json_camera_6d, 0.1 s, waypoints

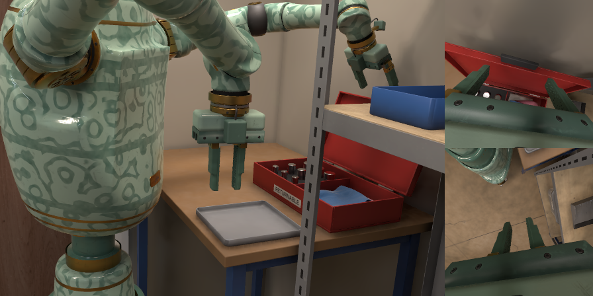R 5 57 815, -5 97 25, 96 -2 29, 28. L 411 -162 1274, 45 76 47, 46 25 -85, 106. Base. Camera 449, 5 -97 -25
{"right": {"position": [0.005, 0.057, 0.815], "rotation": [-0.289, -0.252, 0.923, 0.956, -0.024, 0.293], "gripper": 0.028}, "left": {"position": [0.411, -0.162, 1.274], "rotation": [0.770, -0.594, 0.234, 0.455, 0.253, -0.854], "gripper": 0.106}, "base": [0.000, 0.000, 0.000]}

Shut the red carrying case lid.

{"right": {"position": [0.005, 0.057, 0.815], "rotation": [-0.284, -0.245, 0.927, 0.958, -0.027, 0.287], "gripper": 0.028}, "left": {"position": [0.422, -0.167, 1.280], "rotation": [0.773, -0.604, 0.192, 0.416, 0.255, -0.873], "gripper": 0.106}, "base": [0.000, 0.000, 0.000]}
